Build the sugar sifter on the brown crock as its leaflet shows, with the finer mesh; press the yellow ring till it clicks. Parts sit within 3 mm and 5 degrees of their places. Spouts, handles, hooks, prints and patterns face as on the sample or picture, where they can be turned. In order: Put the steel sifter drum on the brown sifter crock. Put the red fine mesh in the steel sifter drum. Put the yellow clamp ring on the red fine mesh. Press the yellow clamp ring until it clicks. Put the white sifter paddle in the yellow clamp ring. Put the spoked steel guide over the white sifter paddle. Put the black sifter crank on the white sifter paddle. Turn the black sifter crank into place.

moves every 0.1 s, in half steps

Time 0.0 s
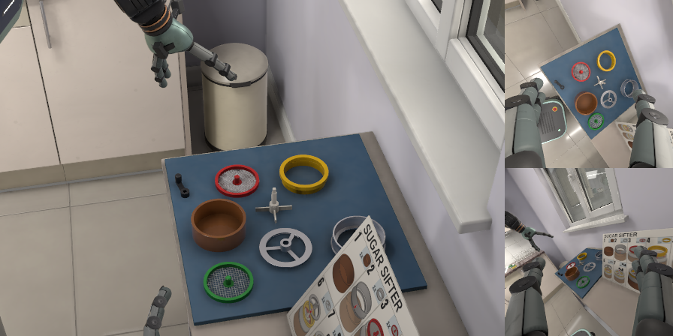C542 R487731424551507586580534450126t500425646i512574647m488574647e387698398 L475737577539590519588470464126t500575645i512426647m488426647e407652622

R497498500 L497498500t500499500i500501500m500501500
L498500499t500491500i500509500m500509500
L501502498t500488500i500512500m500512500
L501502498t500489500i500511500m500511500
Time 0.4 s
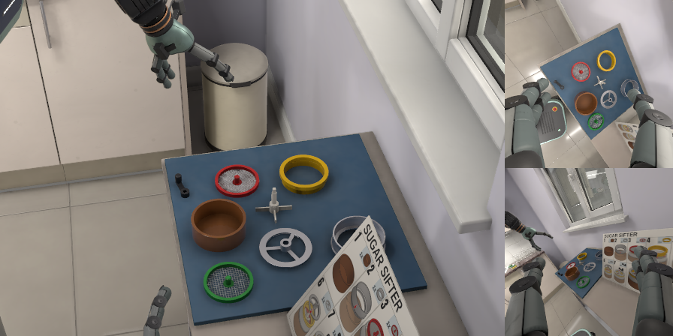C542 R487731424551507586580534450126t500425646i512574647m488574647e387698398 L475737577539590519588470464113t500566646i512436647m488436647e405653621

Lt500491500i500511500m500511500
L498498499t500493500i500511500m500511500
Lt500494500i500511500m500511500
Lt500494500i500511500m500511500
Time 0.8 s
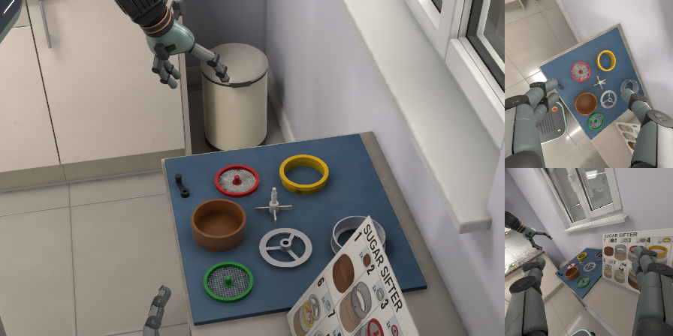C542 R487731424551507586580534450126t500425646i512574647m488574647e387698398 L475737577539590519588470464091t500557646i512448647m488448647e404655621

Lt500494500i500511500m500511500
Lt500493500i500511500m500511500
L496496499t500492500i500511500m500511500
Lt500491500i500512500m500512500
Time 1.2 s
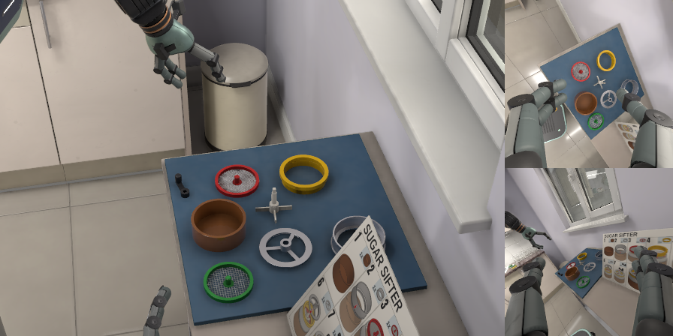C542 R487731424551507586580534450126t500425646i512574647m488574647e387698398 L475737577539590519588470464071t500549646i512461647m488461647e405654621

Lt500491500i500512500m500512500
Lt500491500i500512500m500512500
Lt500491500i500513500m500513500
Lt500489500i500507500m500507500
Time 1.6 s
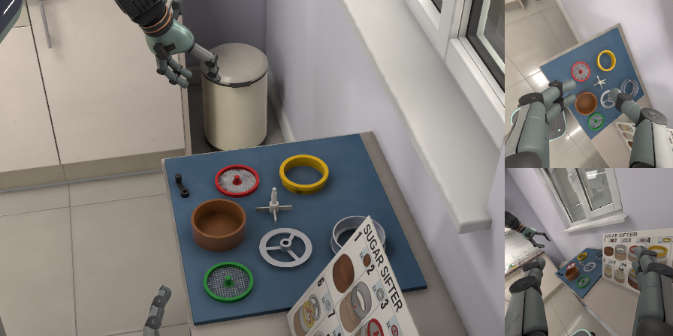C542 R487731424551507586580534450126t500425646i512574647m488574647e387698398 L475737577539590519588470464046t500538646i512475647m488475647e405654621

Lt500488500i500506500m500506500
R498504499 L497504500t500487500i500504500m500504500e503502502
R498518499e500518500 L497516500t500496499i500502499m500502499e503514502
R498532499e502534501 L497532500t500491497i500508498m500508498e498534499
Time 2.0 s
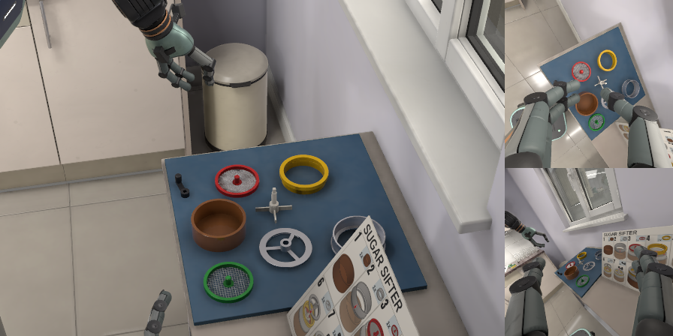C542 R487734424551507586580534450126t500425646i512574647m488574647e387700398 L475740577539590519588470464030t500526646i512480647m488480647e405656621

R498544499e503540502 L498544499t500495500i500501500m500501500e485556491
R497550500e505542504 L500550500t500492498i500504499m500504499e474568485
R497544500e503542502 L498544499t500488496i500508497m500508497e486556492
R497536500e500540500 L498538499t500500501i500498501m500498501e500540500
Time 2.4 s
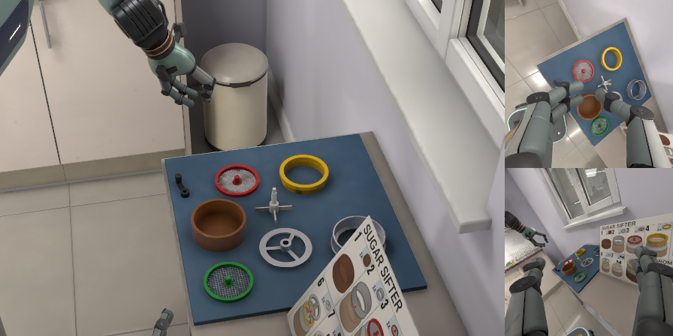C542 R487744424551507586580534450126t500425646i512574647m488574647e388709398 L475750577539590519588470464012t500516643i512486645m488486645e401668619

R500538500e500542500 L497538500t500503502i500496501m500496501e502538501
R500540500e500540500 L497538500i500494502m500494502e500540500
R498536499e500540500 L498536499e503536502
R497530500e495538496 L498530499e519522512
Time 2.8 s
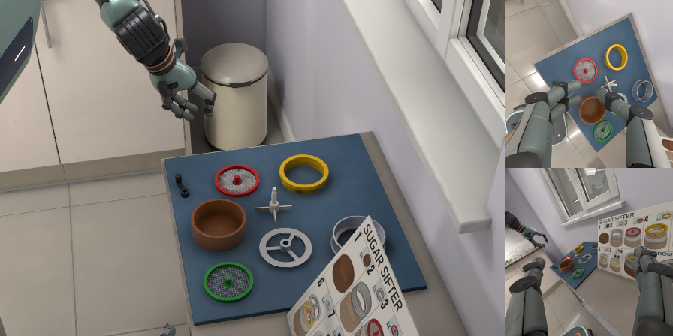C542 R487753424551507586580534450126t500425646i512574647m488574647e388718398 L475759577539590519588470464023t500521645i512481646m488481646e401677619

R497518500e492530497 L497518500e529502518
Le520494510
hold
hold
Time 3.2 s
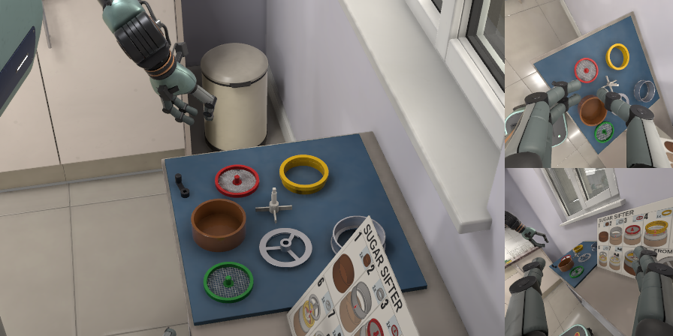C542 R487755424551507586580534450126t500425646i512574647m488574647e387722398 L475761577539590519588470464023t500521645i512481646m488481646e405677622

hold
hold
hold
L500500500498498499500
L502500501497494498500
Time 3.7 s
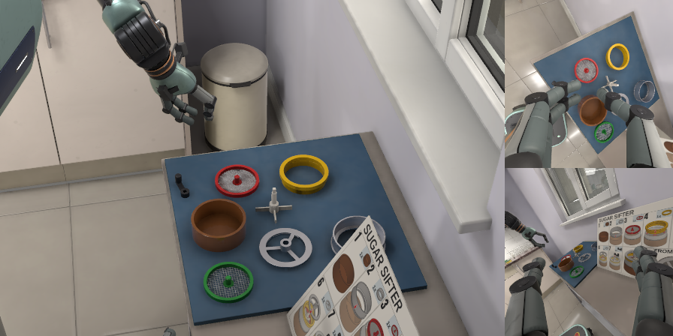C542 R487755424551507586580534450126t500425646i512574647m488574647e387722398 L475761577539590519588469465023t500521645i512481646m488481646e405677621

L505500504497490498500
L508500503495488496500
L509500505495484494500
L511502506493480492500
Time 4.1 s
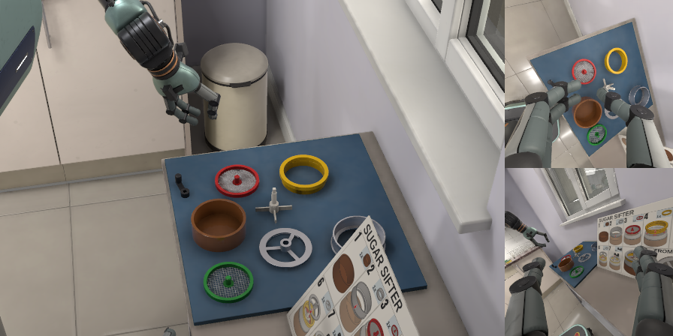C542 R487755424551507586580534450126t500425646i512574647m488574647e387722398 L477761578540590520590466474023t500521645i512481646m488481646e405679621

L515502507489476491500
L517502508487472490500
L518504509487468490500
L520504510486464489500
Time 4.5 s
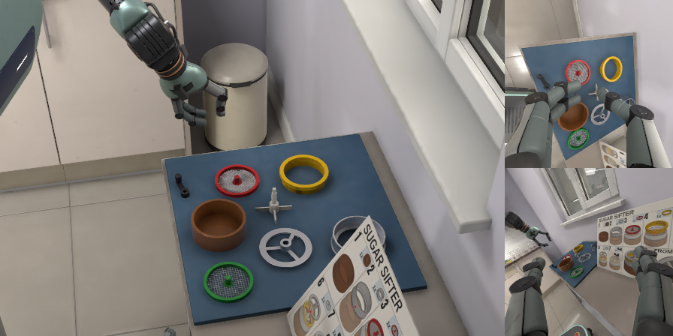C542 R487755424551507586580534450126t500425646i512574647m488574647e387722398 L481762580541589521591458497023t500521645i512481646m488481646e404682619

L523502510484464488500
L524504511481460485500
L526506512479456484500
L527506511479454484500
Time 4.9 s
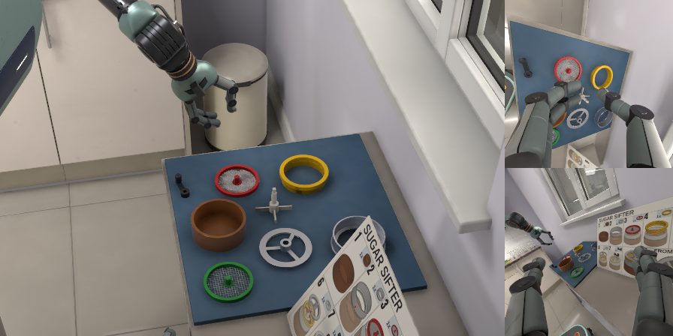C542 R487755424551507586580534450126t500425646i512574647m488574647e387722398 L487763582544587522582451531023t500521645i512481646m488481646e403686617

L528504509477452484500
L529506512475450483500
L531506512472448481500
L531506509472446481500
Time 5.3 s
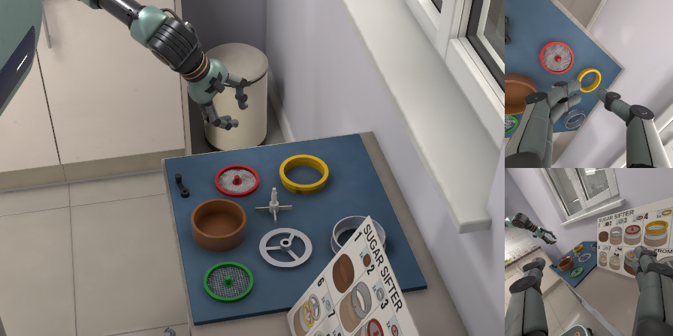C542 R487755424551507586580534450126t500425646i512574647m488574647e387722398 L494765585547586522556452567023t500521645i512481646m488481646e403692614

L533508510469444481500
L531508509468444480500
L534508506466442479500
L534508506465440480500
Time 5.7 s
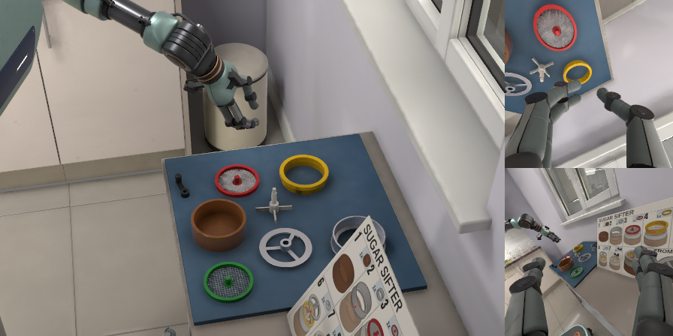C542 R487755424551507586580534450126t500425646i512574647m488574647e387722398 L502767587549584522514467593023t500521645i512481646m488481646e405699609

L535508504463440479500
L534510501460440479500
L534510499460438479500
L535510497460440479500
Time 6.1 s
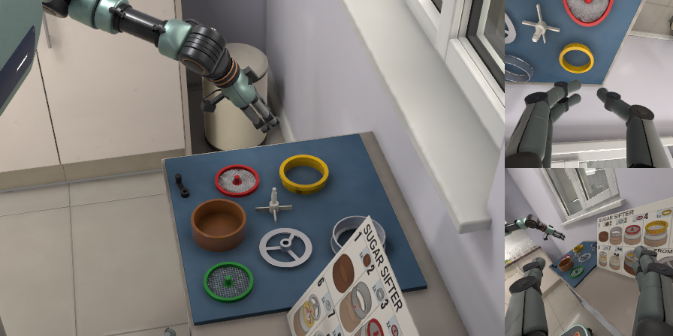C542 R487755424551507586580534450126t500425646i512574647m488574647e387722398 L510770587552583522466497594023t500521645i512481646m488481646e407705603

L535510494458440480500
L535510491456440481500
L537510488456440481500
L537510485455440483500
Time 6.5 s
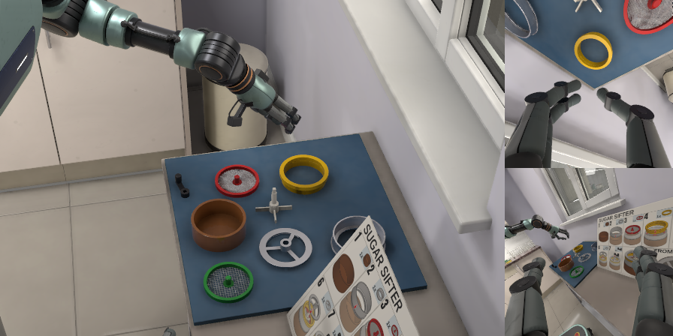C542 R487755424551507586580534450126t500425646i512574647m488574647e387722398 L519772585554582519430531564023t500521645i512481646m488481646e412712596

L535508484457442484500
L535508481457444484500
L534508479455444486500
L534508476455446486500
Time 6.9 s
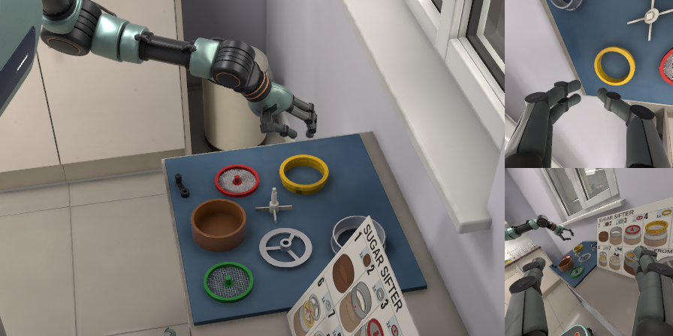C542 R487755424551507586580534450126t500425646i512574647m488574647e387722398 L527775581556581516417554515023t500521645i512481646m488481646e417717588

L534506473457448487500
L535506471456448489500
L533504470457450490500
L532504469457454490500
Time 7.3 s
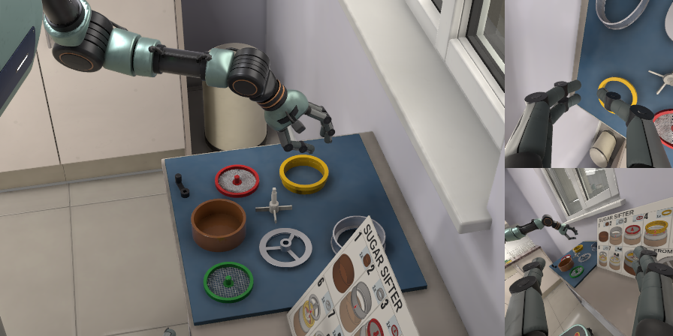C542 R487755424551507586580534450126t500425646i512574647m488574647e387722398 L535777575558581511426557464023t500521645i512481646m488481646e423720581

L531502466460456489500
L530500468462458493500
L527500468462460493500
L529500466462462493500
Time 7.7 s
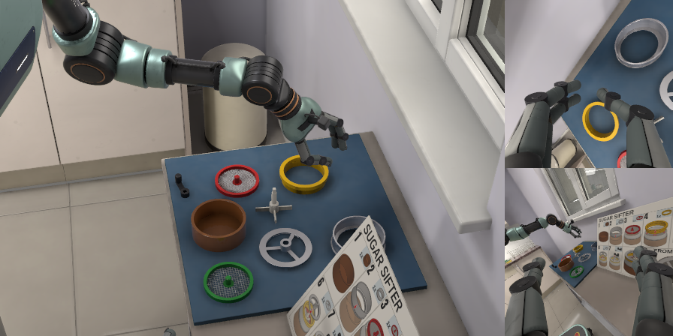C542 R487755424551507586580534450126t500425646i512574647m488574647e387722398 L542777567560580506448545428023t500521645i512481646m488481646e429722574

L526498467466464494500
L525496468468466495500
L522496469470470497500
L522496469471472498500
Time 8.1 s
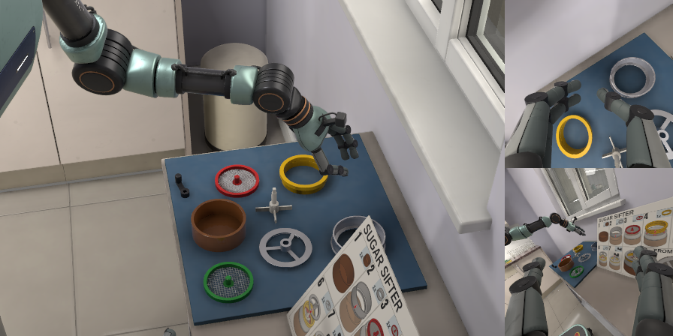C542 R487755424551507586580534450126t500425646i512574647m488574647e387722398 L548777560561579502470525408023t500521645i512481646m488481646e434723568

L518496471474476498500
L517496475477478497500
L514496478478480498500
L513494480483484499500
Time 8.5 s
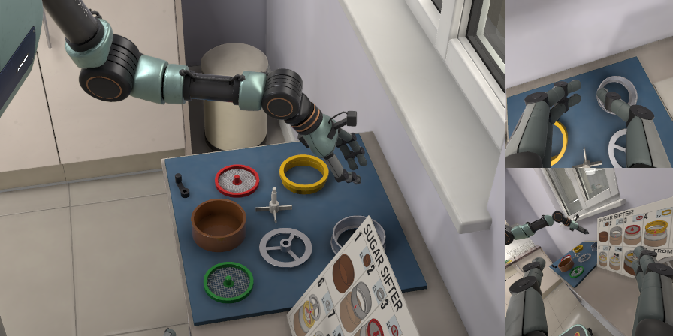C542 R487755424551507586580534450126t500425646i512574647m488574647e387722398 L552777554562578498488508401023t500521645i512481646m488481646e437723564

L509494482486486499500
L507496485487488500500
L506498489490492500500
L503498492493494499500
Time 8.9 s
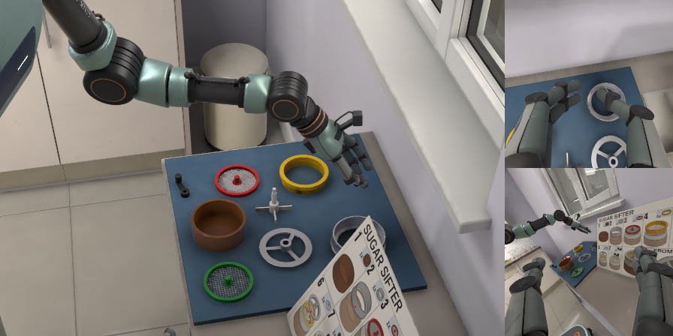C542 R487755424551507586580534450126t500425646i512574647m488574647e387722398 L555776550562578497497498400023t500521645i512481646m488481646e439723561

L501496496496496499500
hold
hold
hold
L499512502t500499500i500501500m500501500
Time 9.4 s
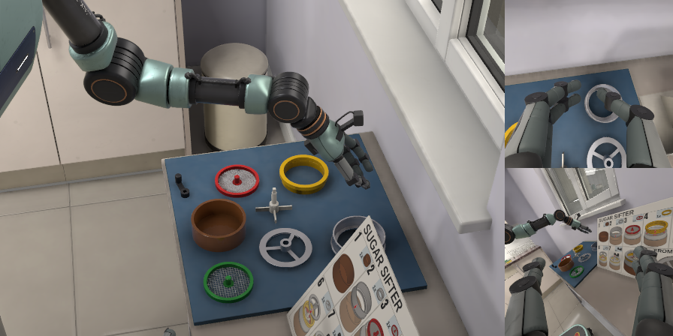C542 R487755424551507586580534450126t500425646i512574647m488574647e387722398 L555776549563578496498496400023t500521645i512481646m488481646e440723561

L499530502t500494498i500504499m500504499
L497556500t500497500i500503500m500503500
L498576499t500494498i500504499m500504499
L498584499t500489496i500509497m500509497
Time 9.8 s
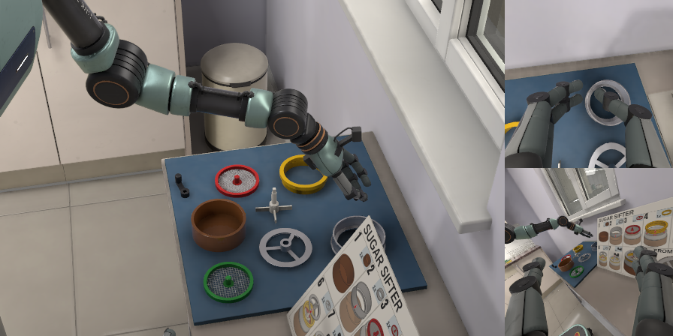C542 R487755424551507586580534450126t500425646i512574647m488574647e387722398 L555788549563578496498496400016t500517645i512484646m488484646e442722558

L497576500t500499500i500501500m500501500
L497558500t500495499i500504499m500504499
L496544499t500506503i500496502m500496502
L497532500
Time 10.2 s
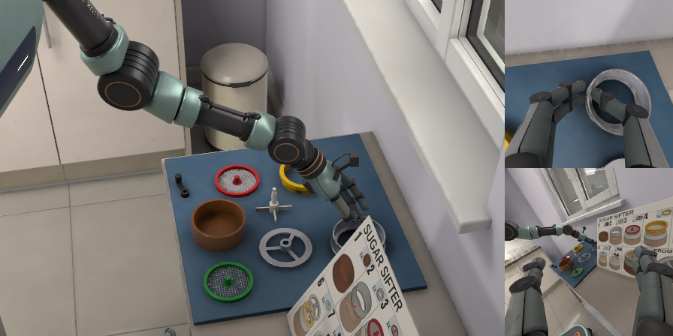C542 R487755424551507586580534450126t500425646i512574647m488574647e387722398 L555802549563578496498496400007t500511643i512487645m488487645e447721555

L499520502
hold
L497500500
hold
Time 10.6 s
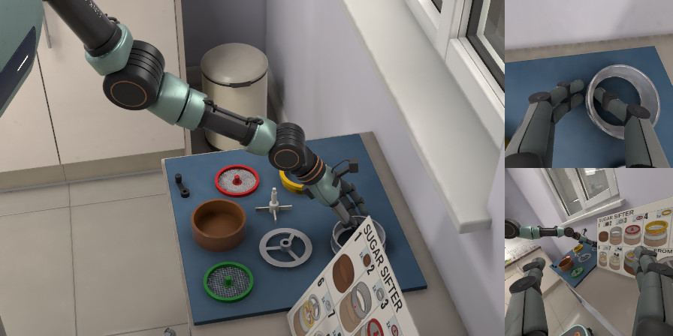C542 R487755424551507586580534450126t500425646i512574647m488574647e387722398 L555805549563578496498496400015t500516645i512485646m488485646e449720554

hold
Lt500496500i500504500m500504500
Lt500495500i500505500m500505500
hold
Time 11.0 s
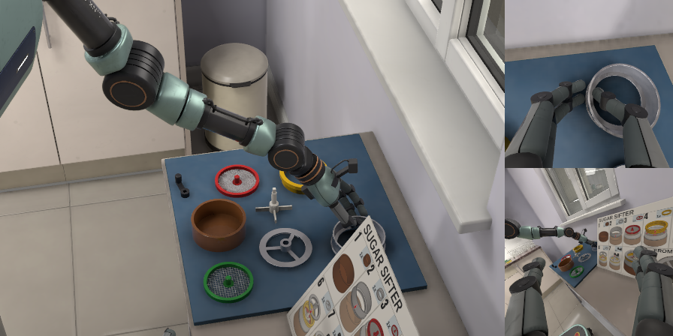C542 R487755424551507586580534450126t500425646i512574647m488574647e387722398 L555805549563578496498496400008t500513645i512488647m488488647e449720554

Lt500495500i500505500m500505500
Lt500495500i500505500m500505500
Lt500495500i500505500m500505500
Lt500496500i500505500m500505500
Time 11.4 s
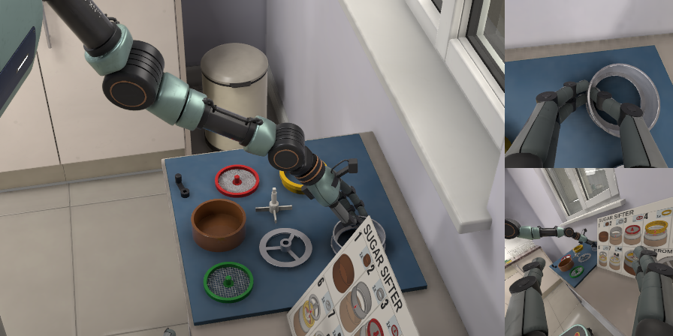C542 R487755424551507586580534450126t500425646i512574647m488574647e387722398 L555805549563578496498496400000t500508646i512493647m488492647e449720554

Lt500492496i500506497m500507497
Lt500483490i500512493m500514493
Lt500476484i500518490m500519489
L499496502i500517491
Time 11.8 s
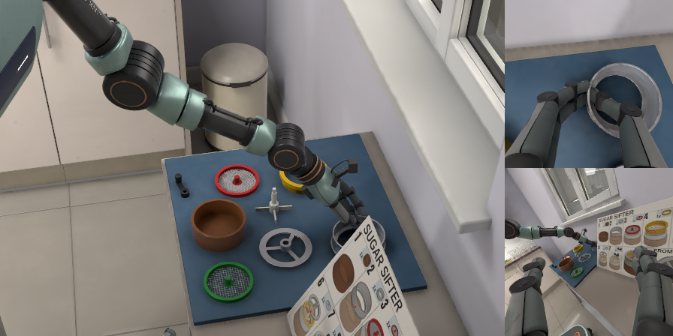C542 R487755424551507586580534450126t500425646i512574647m488574647e387722398 L555806549563578496498497400000t500506644i512495645m488493646e449720554

L499484502t500477486i500517491m500520490
L494472501
L469464504498508499500
L440464509500518500500
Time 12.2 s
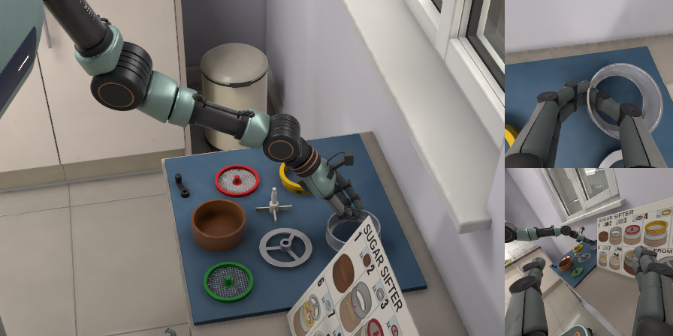C542 R487755424551507586580534450126t500425646i512574647m488574647e387722398 L550800550562578493494496400000t500506644i512495645m488493646e443722557

L416466511500528500500
L407470512498530499500
L400472511500532500500
L403472511500532500500
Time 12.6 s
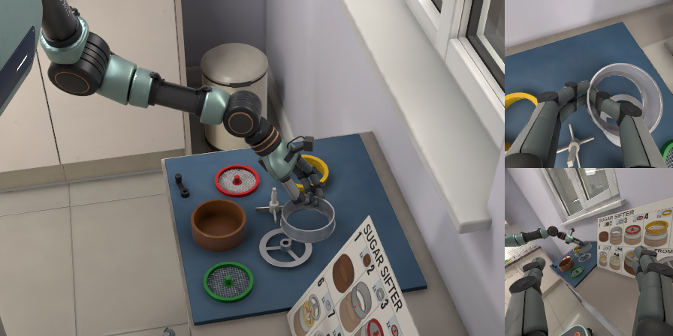C542 R487755424551507586580534450126t500425646i512574647m488574647e387722398 L530794552559578480471497404000t500506644i512495645m488493646e422725570

L400474511499534502500
L403474511499534502500
L403474511500532500500
L403476511500532500500
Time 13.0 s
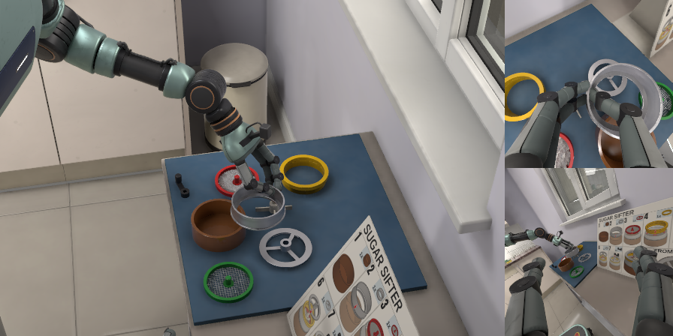C542 R487755424551507586580534450126t500425646i512574647m488574647e387722398 L508788554552579466449497414000t500506644i512495645m488493646e406718587

L406482511499530502500
L419492510499526502500
L448508505500518500500
L476516502
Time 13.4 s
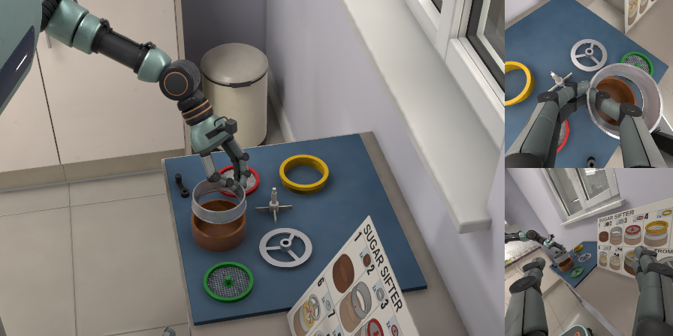C542 R487755424551507586580534450126t500425646i512574647m488574647e387722398 L493788555545579458435497424000t500506644i512495645m488493646e397708598

L493512499
L497504500499502502500t500478487m500521489
hold
hold
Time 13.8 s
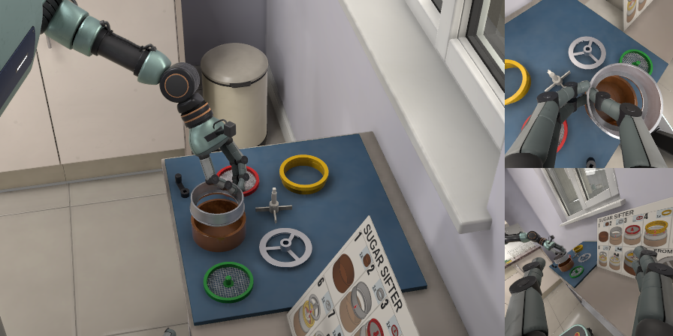C542 R487755424551507586580534450126t500425646i512574647m488574647e387722398 L493789555544579457435496425000t500506644i512495645m488493646e397709597

L500504500505500496500
L501512498509500495500
L500518497
L498520499
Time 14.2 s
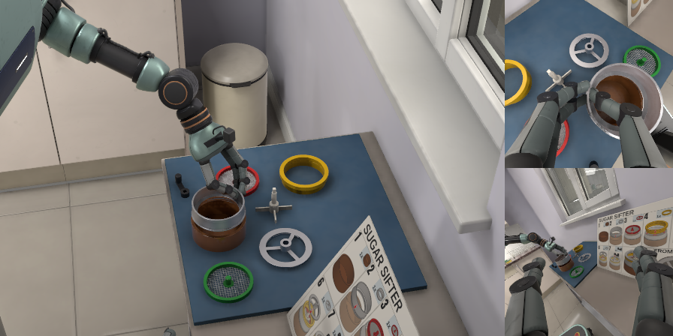C542 R487755424551507586580534450126t500425646i512574647m488574647e387722398 L493793555546579461434501425000t500506644i512495645m488493646e396711594

L499518502
L499514502
L500510500
L498506499
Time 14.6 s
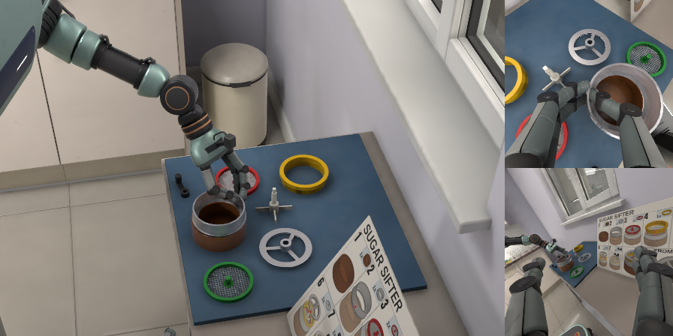C542 R487755424551507586580534450126t500425646i512574647m488574647e387722398 L494796555546579460434501424000t500506644i512495645m488493646e397713591

hold
L497500500
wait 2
Lt500488494i500509496m500511495
Lt500499500i500501500m500501500
Lt500501500i500499500m500499500
Lt500502500i500497500m500497500
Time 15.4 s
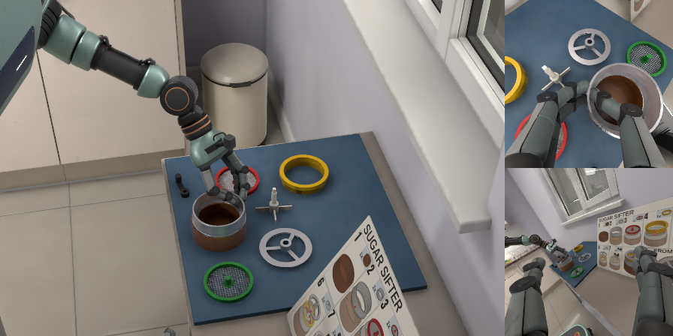C542 R487755424551507586580534450126t500425646i512574647m488574647e387722398 L493796555546579460434501424000t500508645i512493646m488492647e397713591

Lt500503499i500496499m500496499
L499500502501500498500t500508500i500491500m500491500
Lt500511500i500490500m500490500
L498498499t500509501i500492501
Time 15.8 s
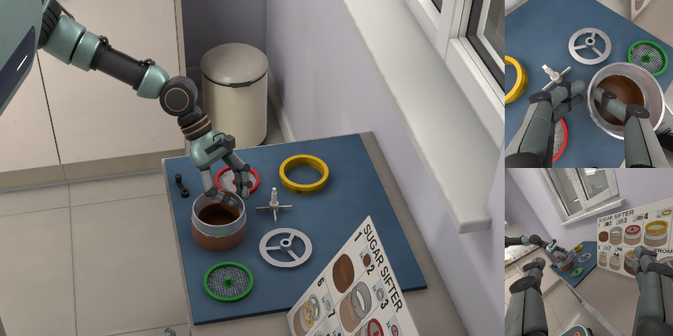C542 R487755424551507586580534450126t500425646i512574647m488574647e387722398 L493796555547579461434501424015t500516645i512485646m488483646e397713591

Lm500496500
Li500498501
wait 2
L499492502
L499480502
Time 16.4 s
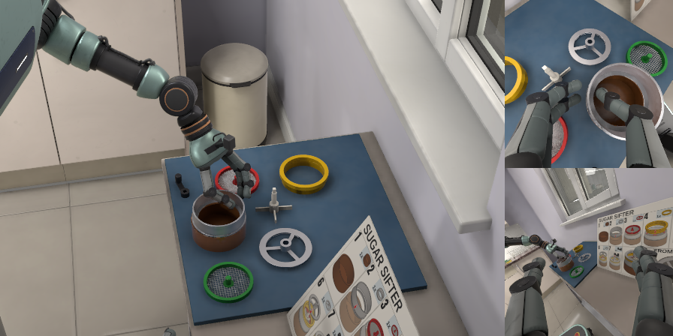C542 R487755424551507586580534450126t500425646i512574647m488574647e387722398 L493796555547579461434501424021t500519645i512482647m488481646e397713591

L497460500
L498436499
L495444519507498501500
L494482551519498502500
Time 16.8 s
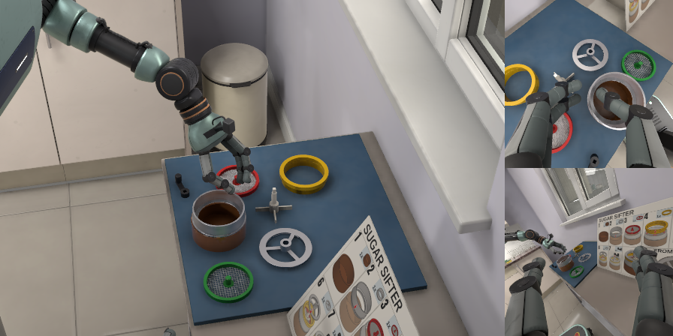C542 R487755424551507586580534450126t500425646i512574647m488574647e387722398 L493786557547580463435503424021t500519645i512482647m488481646e396706600

L492516575527498501500
L492536582530498500500
L492542582532498502500
L492540575530498500500
